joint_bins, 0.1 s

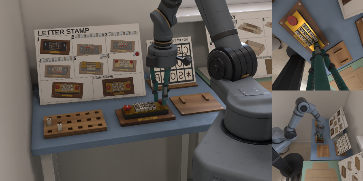R joints 54 -24 26 122 -9 37 -85, 424 -281 63, 1 0 -100, 72 -69 1, 26. Torso joints 697. Base. Camera -56 813 658, 43 -80 -43, -89 -46 -2

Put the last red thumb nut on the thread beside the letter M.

123 136 127 130 130 127 167 41 128 128 128 128
